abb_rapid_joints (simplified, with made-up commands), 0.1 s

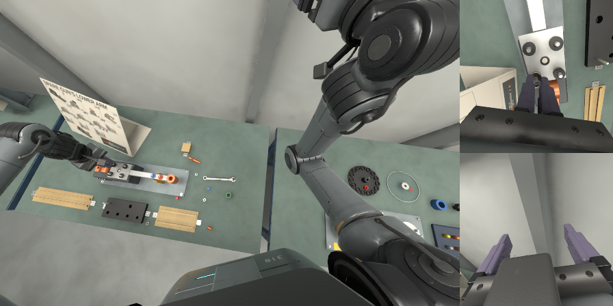R joints 44 5 -5 135 7 -98 -1, 538 -240 668, 99 0 -14, 0 -100 0, 94. L joints 79 63 -94 80 -75 -3 154, 487 475 163, 0 0 -100, -73 69 0, 12. Torso joints 577. Base. Camera 211 -11 821, 30 -7 -95, -21 -98 0
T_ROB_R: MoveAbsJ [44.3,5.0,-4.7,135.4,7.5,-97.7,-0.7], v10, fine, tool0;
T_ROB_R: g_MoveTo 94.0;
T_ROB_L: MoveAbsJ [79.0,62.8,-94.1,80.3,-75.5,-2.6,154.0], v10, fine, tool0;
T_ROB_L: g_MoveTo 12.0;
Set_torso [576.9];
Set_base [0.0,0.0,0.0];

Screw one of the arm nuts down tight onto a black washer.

T_ROB_L: MoveAbsJ [78.7,62.5,-94.2,80.0,-75.1,-3.1,154.0], v30, fine, tool0;
T_ROB_L: g_MoveTo 0.0;
Set_base [0.1,0.1,0.0];
